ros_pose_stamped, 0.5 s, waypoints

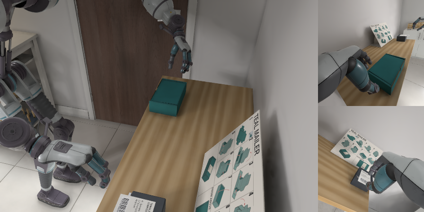R 653 -506 963, 45 0 -89, 89 0 45, 26, tips 22 35 153, 30 81 155, 6 81 154. L 733 277 927, -12 -46 -88, -78 59 -21, 75, tips 22 -6 153, 30 -107 155, 6 -95 155. Base. Camera 938 -922 1593, -19 77 -60, 97 25 2
right_pose: {position: {x: 0.6533, y: -0.5056, z: 0.9628}, orientation: {x: 0.687, y: 0.688, z: 0.163, w: 0.165}}
right_gripper: {position: 0.0261}
right_thumb: {thumb_x: 0.0216, thumb_y: 0.0346, thumb_z: 0.1528}
right_index: {index_x: 0.0299, index_y: 0.0811, index_z: 0.1549}
right_middle: {middle_x: 0.0059, middle_y: 0.0811, middle_z: 0.1541}
left_pose: {position: {x: 0.7328, y: 0.2771, z: 0.9274}, orientation: {x: 0.412, y: -0.877, z: 0.191, w: 0.156}}
left_gripper: {position: 0.0751}
left_thumb: {thumb_x: 0.0216, thumb_y: -0.0055, thumb_z: 0.1532}
left_index: {index_x: 0.0297, index_y: -0.1069, index_z: 0.1546}
left_middle: {middle_x: 0.0058, middle_y: -0.0952, middle_z: 0.1546}
base: {forward: 0.0000, left: 0.0000, turn_left: 0.000}

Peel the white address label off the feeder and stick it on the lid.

right_pose: {position: {x: 0.6530, y: -0.5202, z: 0.9628}, orientation: {x: 0.687, y: 0.687, z: 0.164, w: 0.168}}
right_gripper: {position: 0.0267}
right_thumb: {thumb_x: 0.0217, thumb_y: 0.0351, thumb_z: 0.1529}
right_index: {index_x: 0.0299, index_y: 0.0804, index_z: 0.1541}
right_middle: {middle_x: 0.0060, middle_y: 0.0818, middle_z: 0.1540}
left_pose: {position: {x: 0.7488, y: 0.2555, z: 0.9424}, orientation: {x: 0.274, y: -0.952, z: 0.107, w: 0.087}}
left_gripper: {position: 0.0384}
left_thumb: {thumb_x: 0.0215, thumb_y: -0.0268, thumb_z: 0.1532}
left_index: {index_x: 0.0297, index_y: -0.0855, index_z: 0.1547}
left_middle: {middle_x: 0.0058, middle_y: -0.0808, middle_z: 0.1547}
base: {forward: -0.0002, left: 0.0000, turn_left: 0.000}
